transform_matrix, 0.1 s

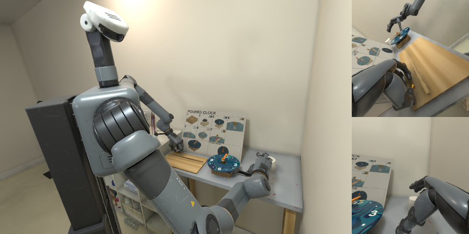R 626 2 77, 29 75 -60, 79 16 59, 96, tips 17 -13 122, 29 104 124, 6 107 125, -18 107 121. L 344 409 14, 1 -1 -100, -65 76 -1, 8, tips 17 -29 107, 25 -64 109, 6 -44 75, -13 -40 67. Base. Camera 105 -595 592, 24 92 -30, 95 -28 -11
right matrix: -0.534 0.794 0.292 0.626 0.644 0.158 0.748 0.002 0.548 0.587 -0.596 0.077; gripper: 0.096; thumb: 0.017 -0.013 0.122; index: 0.029 0.104 0.124; middle: 0.006 0.107 0.125; ring: -0.018 0.107 0.121
left matrix: -0.762 -0.648 0.007 0.344 -0.648 0.761 -0.011 0.409 0.002 -0.013 -1.000 0.014; gripper: 0.008; thumb: 0.017 -0.029 0.107; index: 0.025 -0.064 0.109; middle: 0.006 -0.044 0.075; ring: -0.013 -0.040 0.067
base: 0.000 0.000 0.000

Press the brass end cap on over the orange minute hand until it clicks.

right matrix: -0.534 0.794 0.291 0.626 0.643 0.158 0.750 0.002 0.549 0.588 -0.594 0.077; index: 0.029 0.106 0.124
left matrix: -0.761 -0.648 0.008 0.344 -0.648 0.761 -0.009 0.410 0.000 -0.011 -1.000 0.010
base: 0.000 0.000 0.001
